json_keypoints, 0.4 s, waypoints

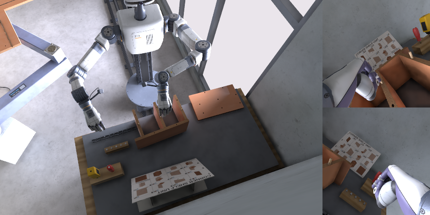R 709 -359 265, 36 18 -92, 90 19 39, 0, tips 21 44 81, 18 46 124, 6 43 74, -10 40 66, -22 39 60. L 696 -25 227, 39 -12 -91, -92 6 -40, 0, tips 21 -44 80, 19 -42 122, 6 -44 74, -10 -40 66, -22 -39 60. Base. Camera 1191 -153 1412, -41 11 -90, 25 97 0
{"right": {"points": [665.6, -380.1, 374.4, 700.1, -360.7, 260.6, 718.0, -356.9, 268.5], "thumb": [21.0, 44.0, 80.5], "index": [17.7, 46.3, 124.0], "middle": [6.0, 43.4, 74.2], "ring": [-10.0, 40.2, 65.9], "little": [-22.4, 38.7, 59.5]}, "left": {"points": [649.6, -10.5, 337.2, 686.7, -24.6, 223.5, 705.0, -25.9, 231.4], "thumb": [21.4, -44.4, 80.3], "index": [18.5, -41.6, 122.0], "middle": [5.9, -43.5, 74.1], "ring": [-9.7, -40.3, 65.8], "little": [-22.1, -38.8, 59.8]}, "base": [0.0, 0.0, 0.000]}

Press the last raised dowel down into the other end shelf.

{"right": {"points": [664.1, -380.2, 375.2, 698.7, -360.8, 261.5, 716.6, -357.0, 269.4], "thumb": [20.9, 44.1, 80.5], "index": [17.5, 47.2, 124.3], "middle": [6.0, 43.3, 74.8], "ring": [-10.0, 40.2, 65.8], "little": [-22.2, 38.8, 60.2]}, "left": {"points": [655.8, -75.1, 373.4, 693.2, -89.3, 259.8, 711.5, -90.5, 267.8], "thumb": [21.3, -44.5, 80.4], "index": [17.7, -46.7, 124.1], "middle": [5.9, -43.5, 74.2], "ring": [-9.7, -40.7, 66.6]}, "base": [-0.1, 0.0, 0.000]}
